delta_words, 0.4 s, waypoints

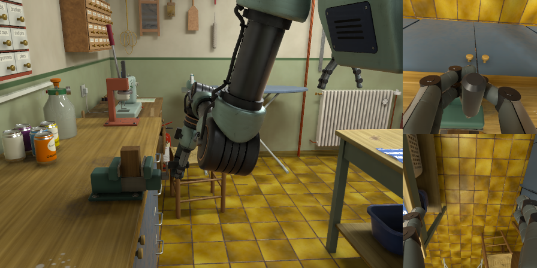R 507 150 1160, 0 100 0, -99 0 -15, 126, tips 0 -75 146, 12 74 147, -12 74 147. L -67 370 849, -31 95 -3, 7 0 -100, 0, tips 0 1 143, 12 0 143, -12 -1 143. Camera 1315, 0 28 96, 100 -1 0

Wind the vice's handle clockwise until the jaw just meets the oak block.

R down 2 away 4 tipaway 0 L left 4 down 33 away 55 tipaway 0t500473481i500518489m500519489
